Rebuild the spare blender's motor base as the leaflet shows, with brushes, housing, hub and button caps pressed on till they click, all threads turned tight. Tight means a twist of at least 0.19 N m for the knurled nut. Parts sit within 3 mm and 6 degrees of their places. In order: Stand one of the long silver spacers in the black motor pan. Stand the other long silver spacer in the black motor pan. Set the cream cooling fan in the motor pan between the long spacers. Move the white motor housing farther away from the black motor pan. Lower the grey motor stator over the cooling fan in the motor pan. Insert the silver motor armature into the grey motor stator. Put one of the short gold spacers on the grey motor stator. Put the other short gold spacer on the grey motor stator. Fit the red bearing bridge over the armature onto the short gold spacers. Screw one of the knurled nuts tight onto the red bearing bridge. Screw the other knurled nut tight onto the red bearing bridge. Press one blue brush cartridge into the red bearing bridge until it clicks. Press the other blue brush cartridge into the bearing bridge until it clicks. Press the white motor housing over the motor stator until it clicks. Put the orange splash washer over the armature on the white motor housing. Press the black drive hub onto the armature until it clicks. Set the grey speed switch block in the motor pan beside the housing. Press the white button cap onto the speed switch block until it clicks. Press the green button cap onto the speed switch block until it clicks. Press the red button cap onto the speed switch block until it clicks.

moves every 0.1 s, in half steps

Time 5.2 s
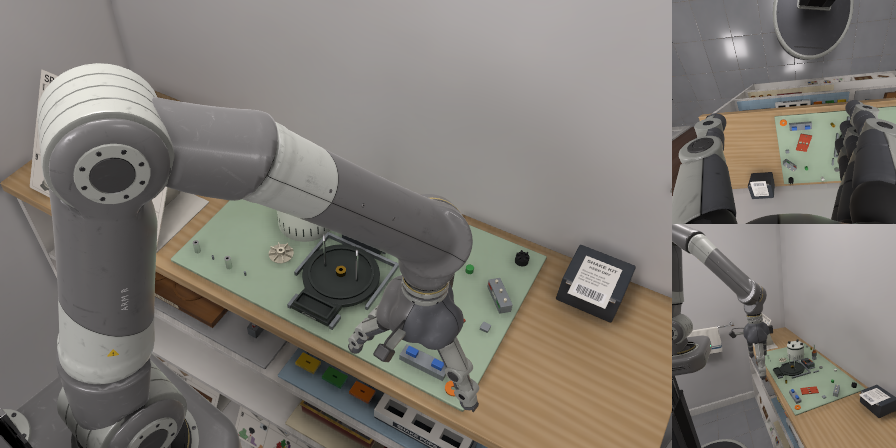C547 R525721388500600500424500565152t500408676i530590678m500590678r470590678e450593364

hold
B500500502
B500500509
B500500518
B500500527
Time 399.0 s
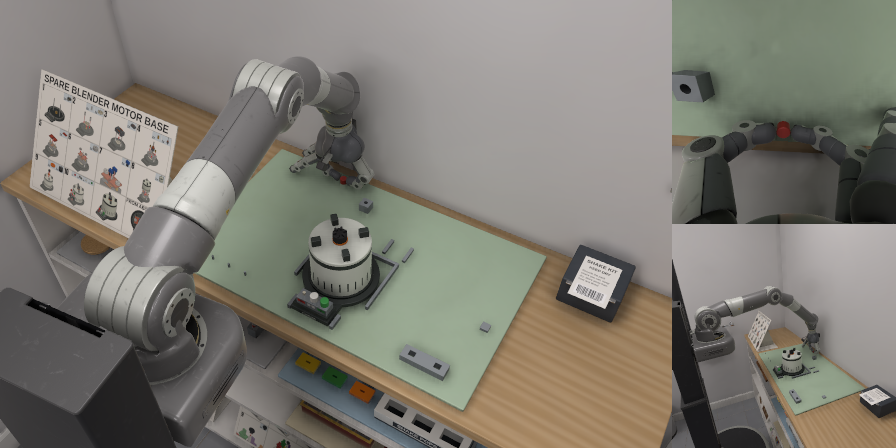C547 R499795564504600508414500551018t500478658i530625657m500519660r470625657e469670481

Rt500504500m500495500
Rt500498500m500500501
Rt500501498i500498502m500495497r500498502
R500500500t500505496i500494505m500490494r500494505
Rt500508495i500493506m500486492r500493506
Ri500492506m500488494r500493506
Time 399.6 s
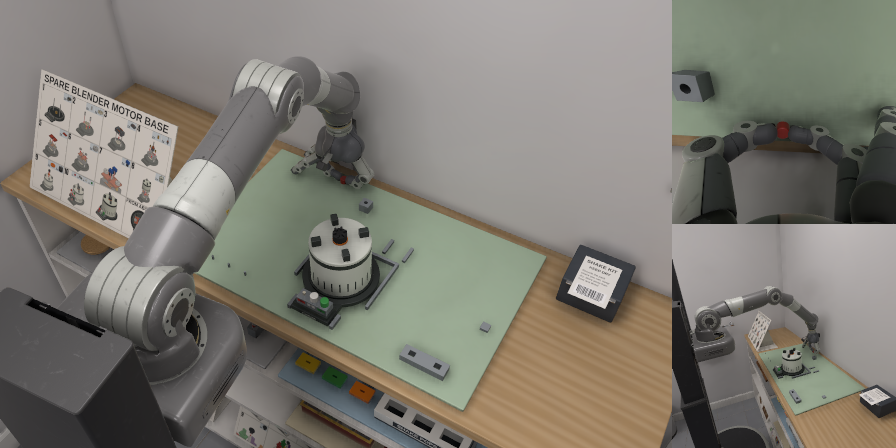C547 R499794564504600508414500551012t500480656i530620661m500515658r470619662e469670481

Rt500509496i500492506m500487494r500492506
Rt500509497i500492506r500492506
R502502499499500498500i500492506r500492506
Rr500492505
hold
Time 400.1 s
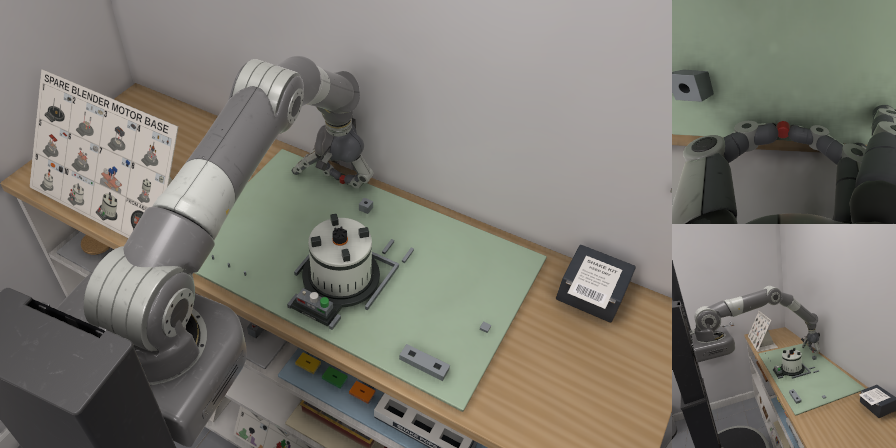C547 R499794564504600508414499551012t500481657i530617664m500515659r470611668e469670481

R504498499i500492506r500497502
R503492497r500494504
R503472497i500492505r500494504
R499444496i500492505r500497502
R496416484499506498500i500494504
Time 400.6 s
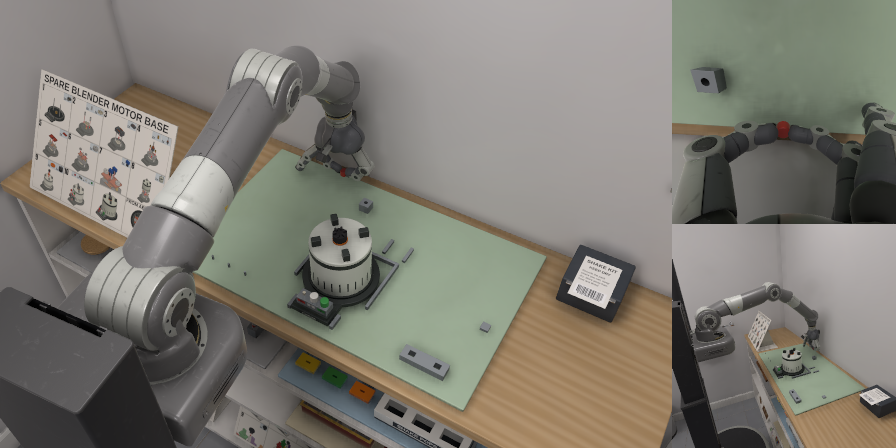C547 R499788563504600508414500551012t500481657i530607670m500515659r470604673e469664480

R491400459500516500500i500493504
R489402442500534500500
R489418436498558501500i500498501m500486493r500501499e459404468
R487438435498574501500i500498501e450422474
R485450437498578501500e451436476
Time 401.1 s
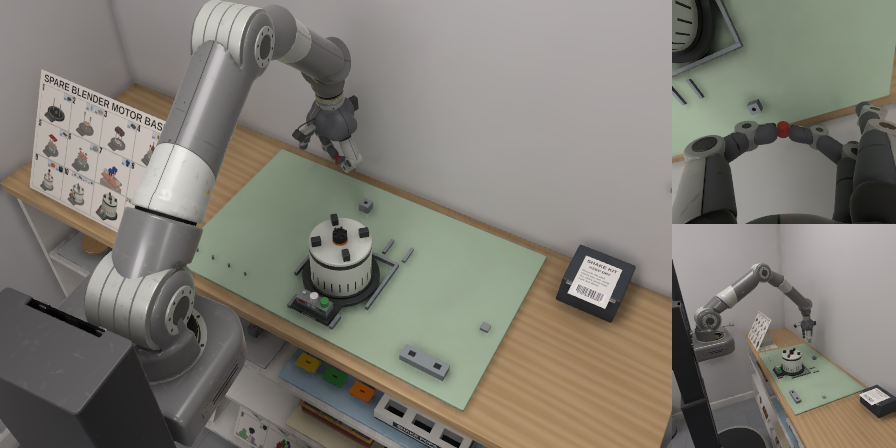C547 R496765549508599506442499581012t500481657i530601674m500515659r470605672e460637471

R485458435499578503500r500497501e454446479
R487462435499578503500
R487466436496576501500i500498501r500496502
R485470437496576501500r500495502
R485474435498576501500
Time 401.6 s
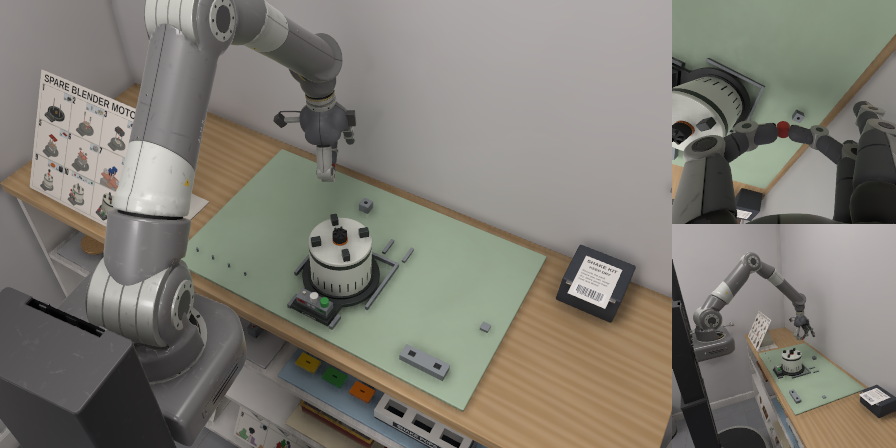C547 R492754529509600499519499598012t500481657i530599675m500515659r470599674e448623464

R487478435498576501500r500495502
R487480435498576501500
R485482435498576501500
R485486435498576501500
R485490435498576501500
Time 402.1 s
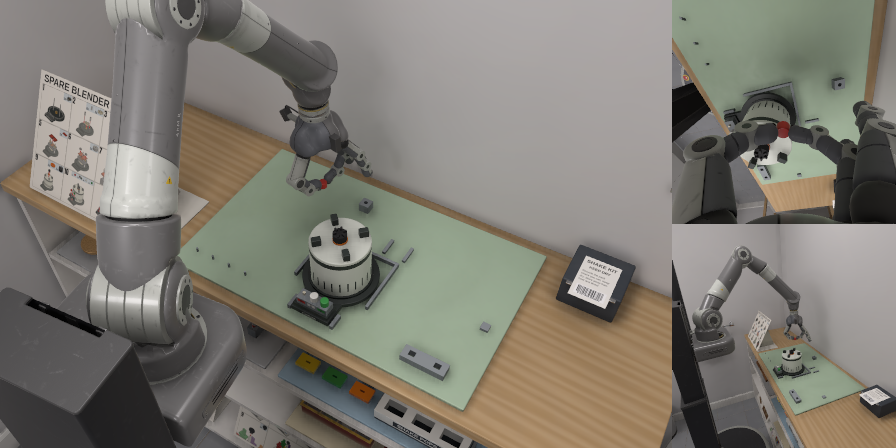C547 R489749513506600494575499566012t500481657i530598675m500515659r470596676e439615457

R485492437498576501500
R487494436498576501500
R485498437498574501500
R485502435498574501500
R485504437500576500500
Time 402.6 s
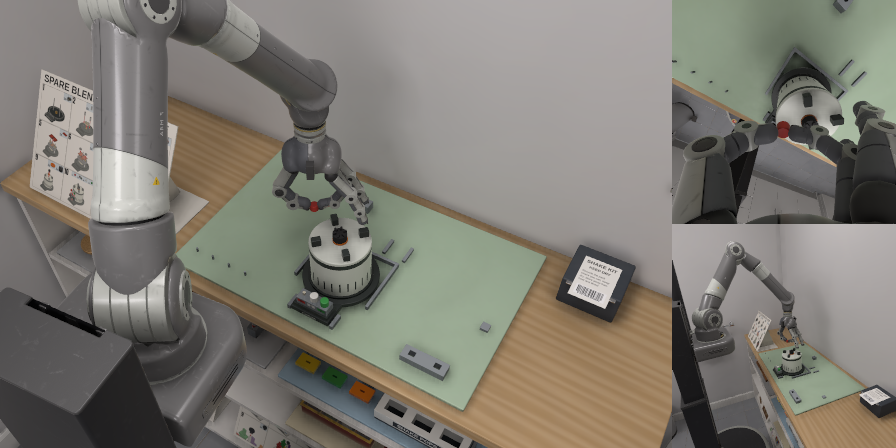C547 R485748495500600492600500499012t500481657i530598675m500515659r470596676e433610452

R485510437500576500500e481492488
R486514439501574502500e482496492
R487520441501574502500e488498496
R487526443498576501500e491500503
R486534445498576501500
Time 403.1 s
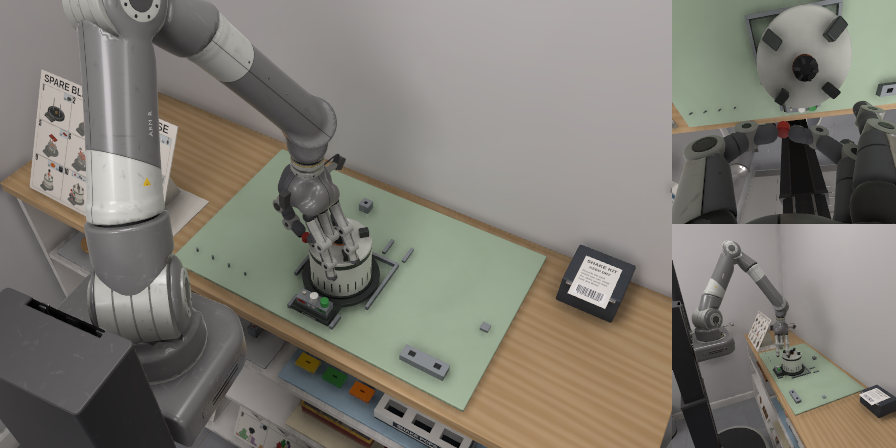C547 R480754477494600495568500427012t500481657i530598675m500515659r470596676e429609450

R486546452500574500500
R491558459500572500500
R495568470500562500500
R498574484500544500500
R497572492500526500500
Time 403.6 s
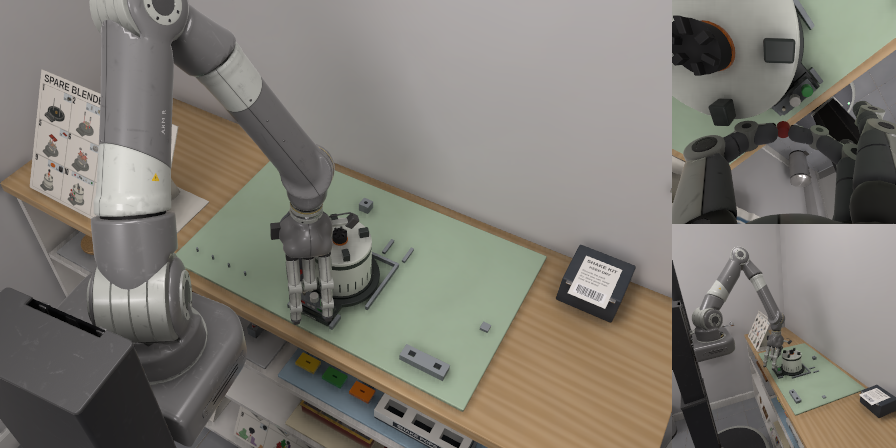C547 R478771469491600498518500402012t500481657i530598675m500515659r470596676e433616460

R499562498
R500548500
R500532500
R499516498
hold
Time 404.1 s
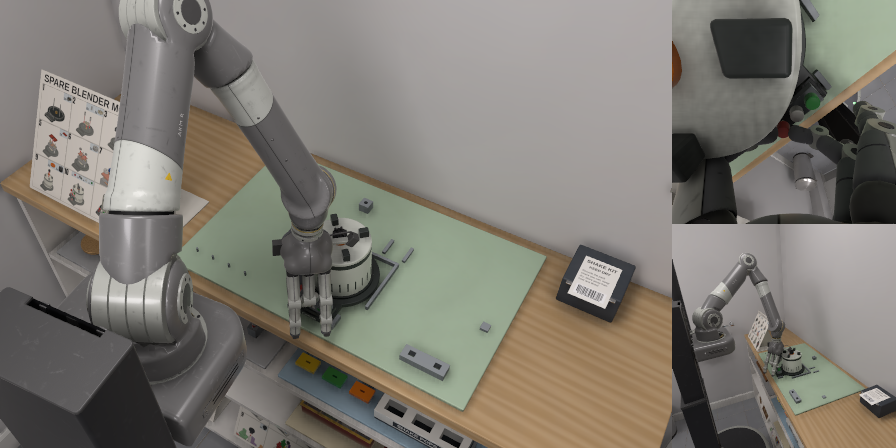C547 R478781469491600499517500401012t500481657i530598675m500515659r470596676e439624467

R500500500
R500500500
hold
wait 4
R498500501
R498502501
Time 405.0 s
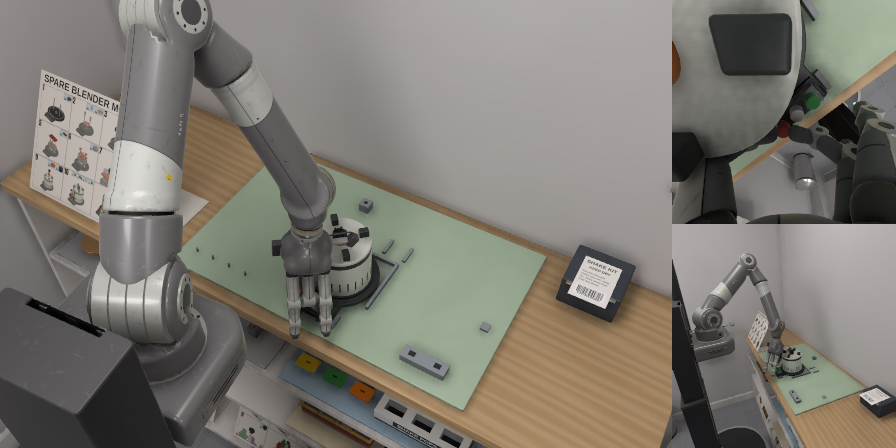C547 R478781469491600499517500401012t500481657i530598675m500515659r470596676e439624467

R500504500
R503504501
R500504500
R500506500
R500510500
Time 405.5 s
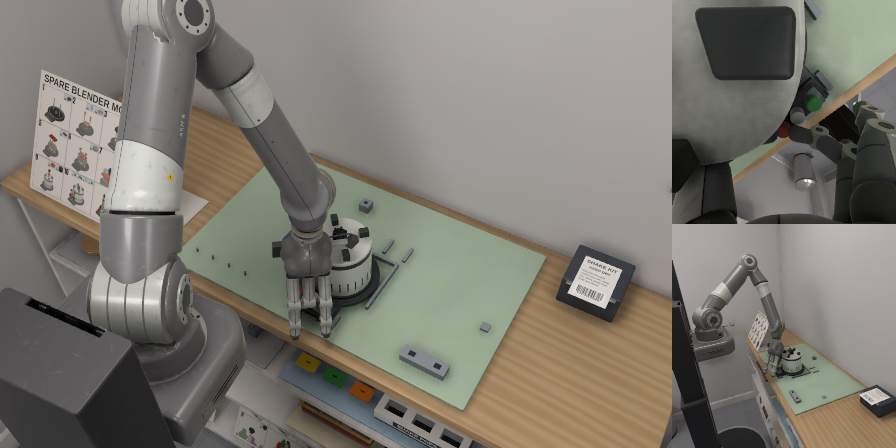C547 R478783469491600499517500401012t500481657i530598675m500515659r470596676e440625468

R500510500
R500510500
R500510500
R500512500
R501512502
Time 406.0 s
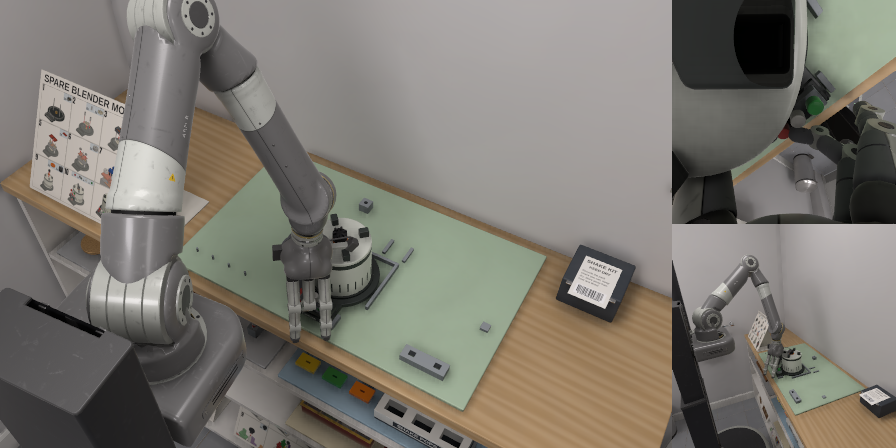C547 R478785469491600499517501401012t500481656i530598675m500516658r470596676e441627469

R501510502
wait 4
R501508502t500504499m500493498
R501506502t500501500m500499500
R500502500t500498500m500501500
R500498500t500497500m500502500
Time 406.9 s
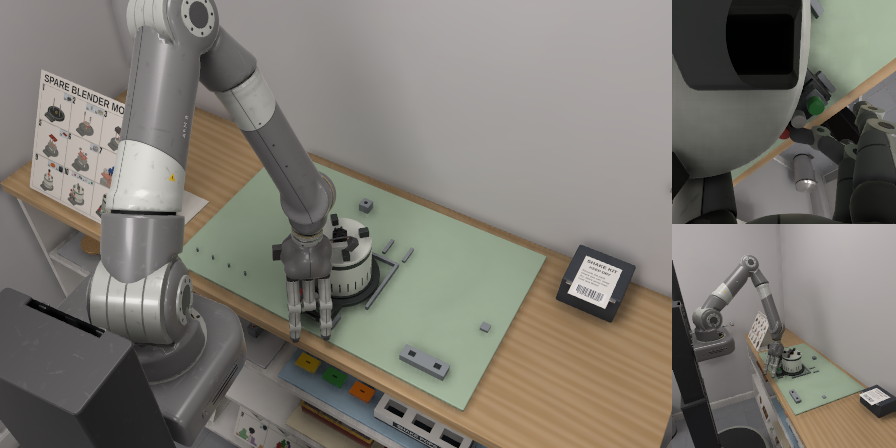C547 R478785469492600499517500401014t500480657i530598675m500517658r470596676e441627469

R500488500
R500472500
R500450500
R499436498i500511494m500501501r500512494
R500430500t500500501i500516490m500502501r500517491
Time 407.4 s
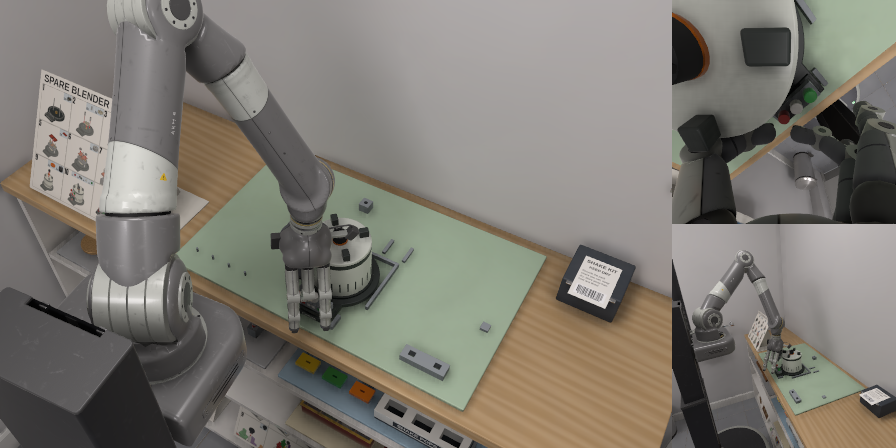C547 R478776469492600499517501401017t500478656i530599675m500518658r470596676e436619463

R500428500t500499501i500519487r500517490
R500428500i500515488m500502501r500516489
R500430500i500511491r500513490
R500432500
R500436500i500504497r500504496
